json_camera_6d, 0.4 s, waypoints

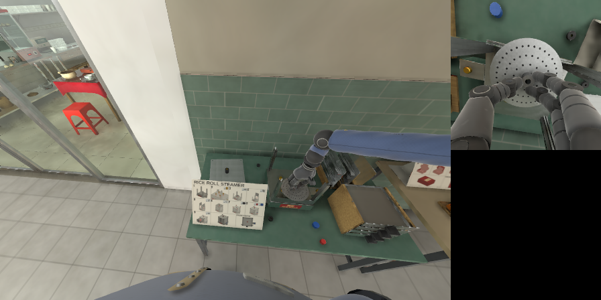R 427 215 902, 0 71 71, -100 5 -5, 9, tips 0 -16 175, 15 20 178, -15 9 176. Base. Camera 979, -1 -70 -71
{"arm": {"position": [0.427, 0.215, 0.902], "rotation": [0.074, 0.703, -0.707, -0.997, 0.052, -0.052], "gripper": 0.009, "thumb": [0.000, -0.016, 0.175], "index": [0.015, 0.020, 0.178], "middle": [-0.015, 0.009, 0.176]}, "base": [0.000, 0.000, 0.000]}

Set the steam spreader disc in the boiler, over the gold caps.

{"arm": {"position": [0.433, 0.174, 0.959], "rotation": [0.074, 0.710, -0.700, -0.997, 0.054, -0.050], "gripper": 0.000, "thumb": [0.000, 0.010, 0.162], "index": [0.015, -0.010, 0.164], "middle": [-0.015, -0.002, 0.171]}, "base": [0.000, 0.000, 0.000]}
